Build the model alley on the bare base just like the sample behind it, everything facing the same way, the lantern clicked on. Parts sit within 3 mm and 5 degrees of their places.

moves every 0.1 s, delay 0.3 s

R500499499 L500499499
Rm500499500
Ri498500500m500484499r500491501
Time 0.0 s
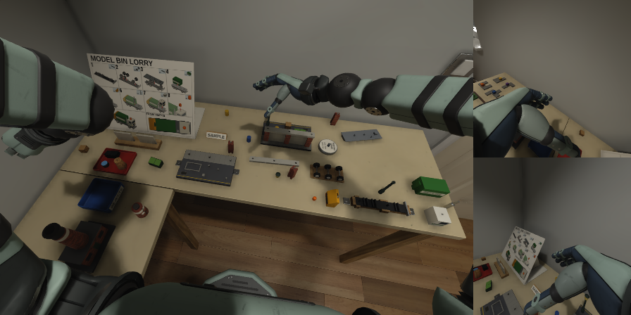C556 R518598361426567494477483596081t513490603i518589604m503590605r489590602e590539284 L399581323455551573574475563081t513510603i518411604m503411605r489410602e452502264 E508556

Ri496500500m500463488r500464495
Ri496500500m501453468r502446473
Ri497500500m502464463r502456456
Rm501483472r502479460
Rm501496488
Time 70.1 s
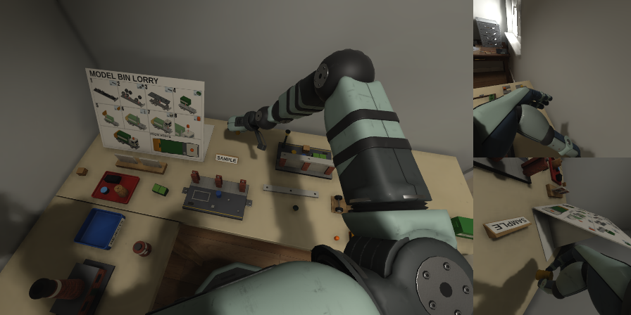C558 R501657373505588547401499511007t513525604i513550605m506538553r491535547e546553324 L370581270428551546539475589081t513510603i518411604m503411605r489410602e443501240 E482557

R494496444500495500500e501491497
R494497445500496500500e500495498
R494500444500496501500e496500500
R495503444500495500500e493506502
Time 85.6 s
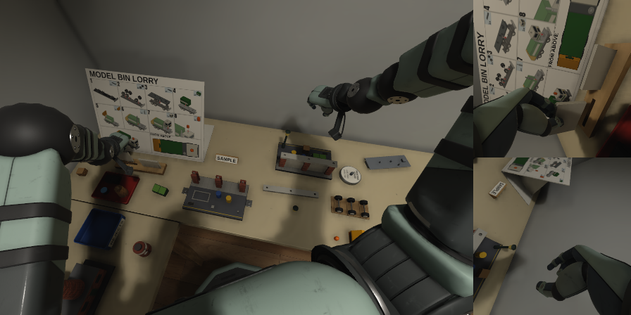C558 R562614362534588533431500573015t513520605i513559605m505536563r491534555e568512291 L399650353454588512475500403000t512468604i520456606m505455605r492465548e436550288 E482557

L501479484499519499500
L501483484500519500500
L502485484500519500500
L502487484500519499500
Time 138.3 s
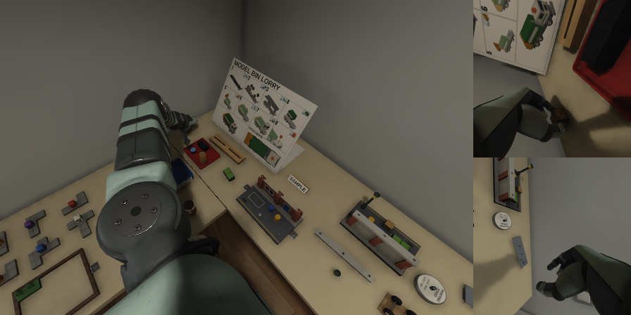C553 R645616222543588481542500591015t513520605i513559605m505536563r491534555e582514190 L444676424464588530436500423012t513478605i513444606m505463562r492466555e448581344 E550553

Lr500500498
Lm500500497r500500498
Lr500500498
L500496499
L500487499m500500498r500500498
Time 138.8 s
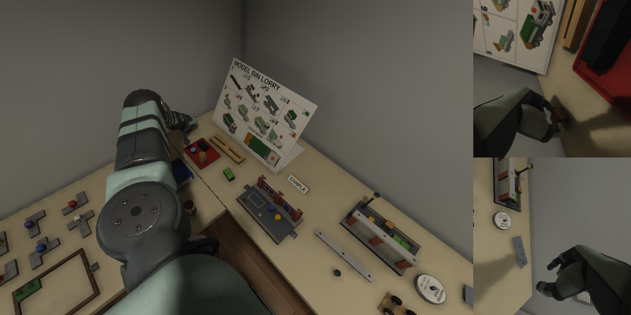C553 R645616222543588481542500591015t513520605i513559605m505536563r491534555e582514190 L444676424464588530436500423010t513477604i513445605m505463557r492466551e448581344 E550553

L499478499
L499471499
L500468497m500500498r500499498
L502466496500502500500
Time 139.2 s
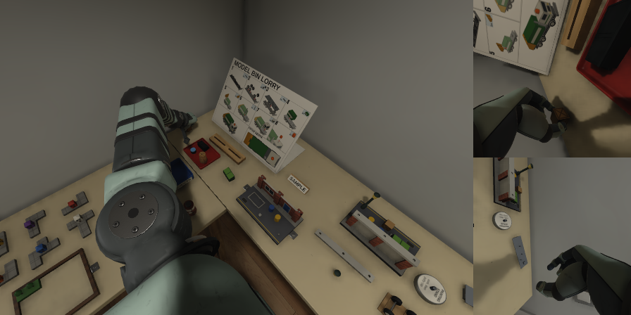C553 R645616222543588481542500591015t513520605i513559605m505536563r491534555e582514189 L444670424464588530436500424010t513477604i513445605m505463555r492466549e445577344 E550553

L503464495501504500500e494468494
L505465492501507500500m500499499r500499499e500468496
L508469488500510500500e499470494
L510479484500514500500e500478495
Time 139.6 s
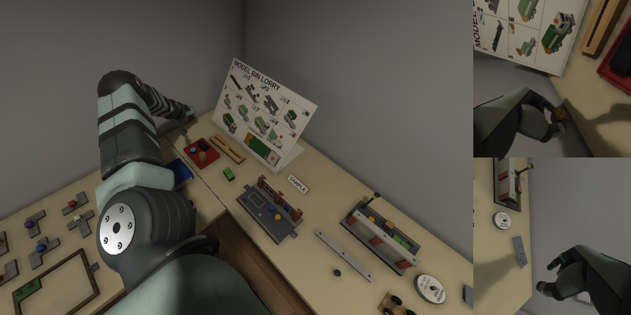C553 R645616222543588481542500591015t513520605i513559605m505536563r491534555e582514190 L445659423465588532433500426010t513477604i513445605m505463554r492465548e441565342 E550553

L511486483500516500500e500485496
L511493483500517500500
L512497484500516500500
L510498486500513500500
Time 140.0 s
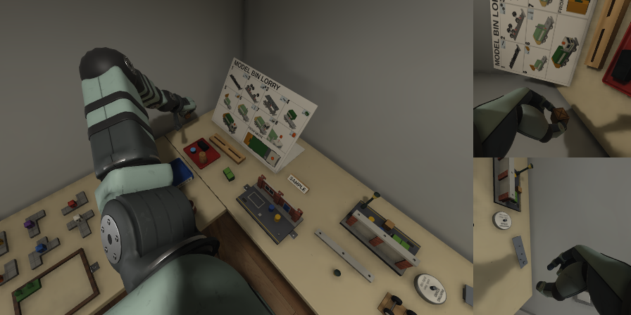C553 R645616222543588481542500591015t513520605i513559605m505536563r491534555e581514190 L450649418473588539419500442010t513477604i513445605m505462553r492464547e440555340 E550553

L508496490500509500500
L504496494500506500500
L501497497
hold
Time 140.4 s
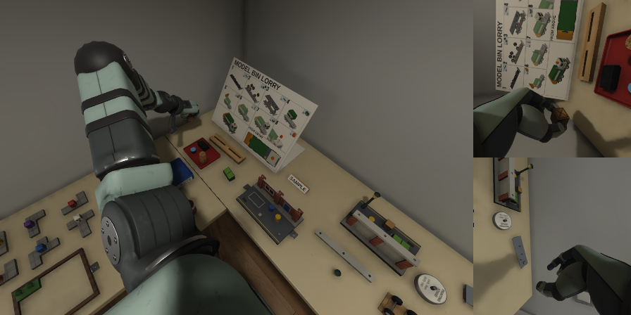C553 R645616222543588481542500591015t513520605i513559605m505536563r491534555e581514190 L454649413479588543410500456010t513477604i513445605m505462553r492464547e441553339 E550553

hold
hold
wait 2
L501499499
hold
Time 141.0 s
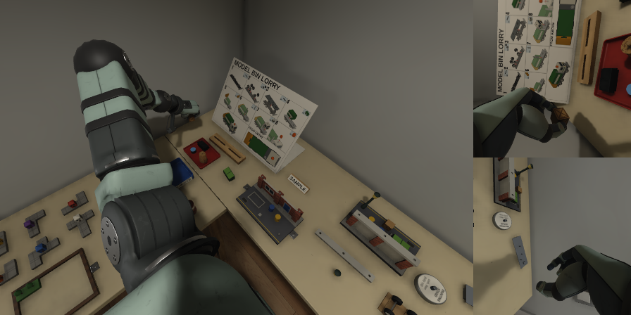C553 R645616222543588481542500591015t513520605i513559605m505536563r491534555e581514190 L455648413480588543409500458010t513477604i513445605m505462553r492464547e441552339 E550553

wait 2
B500499500
B498492500
B496480500
B494467500
B492456499
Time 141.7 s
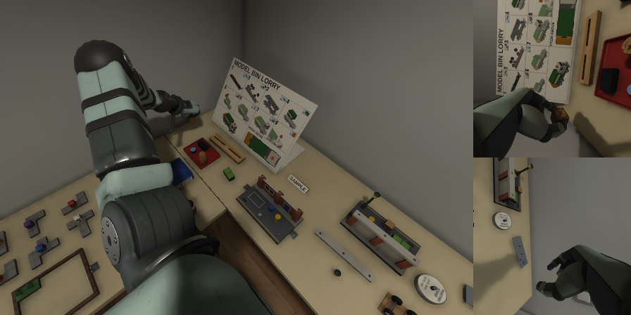C553 R645616222543588481542500591015t513520605i513559605m505536563r491534555e582514189 L455648413480588543409500458010t513477604i513445605m505462553r492464547e441553338 E550553

B489447499
B488440499
B487436499
B487434499
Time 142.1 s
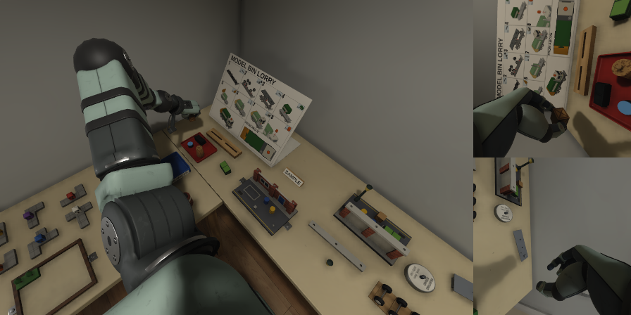C553 R646616221543588481542500591015t513520605i513559605m505536563r491534555e582514188 L456648412480588543409500458010t513477604i513445605m505462553r492464547e441551338 E550553

L498501500 B487435499
B488439499
B489445499
B490452499
